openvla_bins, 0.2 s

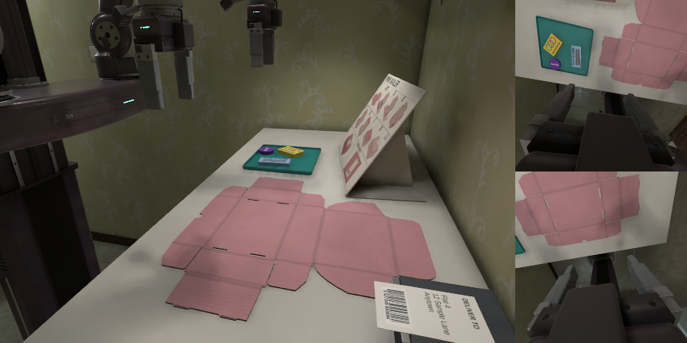R -149 -130 548, 2 93 37, -28 36 -89, 94. L 14 -280 802, 2 93 37, -28 36 -89, 94. Base. Camera 365, -3 -93 -37

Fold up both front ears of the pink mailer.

127 144 127 130 128 128 217 124 145 133 126 128 128 217 128 128 128
